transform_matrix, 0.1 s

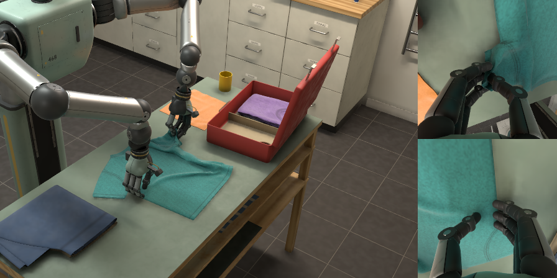R 517 -66 18, -1 -1 -100, 1 -100 1, 21, tips 0 -21 145, 23 18 146, 0 18 146, -23 18 146. L 420 257 37, -4 -20 -98, -31 -93 21, 0, tips 0 8 145, 23 -1 145, 0 -10 149, -23 3 145. Base. Camera 1434 -1076 1190, -44 69 -58, 82 57 5
right matrix: 1.000 0.011 -0.007 0.517 0.010 -1.000 -0.011 -0.066 -0.007 0.011 -1.000 0.018; gripper: 0.021; thumb: 0.000 -0.021 0.145; index: 0.023 0.018 0.146; middle: 0.000 0.018 0.146; ring: -0.023 0.018 0.146
left matrix: 0.950 -0.308 -0.042 0.420 -0.310 -0.928 -0.205 0.257 0.024 0.208 -0.978 0.037; gripper: 0.000; thumb: 0.000 0.008 0.145; index: 0.023 -0.001 0.145; middle: 0.000 -0.010 0.149; ring: -0.023 0.003 0.145
base: 0.000 0.000 0.000

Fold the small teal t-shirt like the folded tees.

right matrix: 1.000 0.010 -0.008 0.517 0.010 -1.000 -0.012 -0.071 -0.009 0.012 -1.000 0.015; gripper: 0.022; thumb: 0.000 -0.020 0.145; index: 0.023 0.021 0.148; middle: 0.000 0.019 0.147; ring: -0.023 0.019 0.147
left matrix: 0.944 -0.326 -0.054 0.421 -0.330 -0.927 -0.178 0.263 0.008 0.186 -0.982 0.030; thumb: 0.000 -0.001 0.141; index: 0.023 0.000 0.145; middle: 0.000 0.000 0.145
base: 0.000 0.000 -0.001
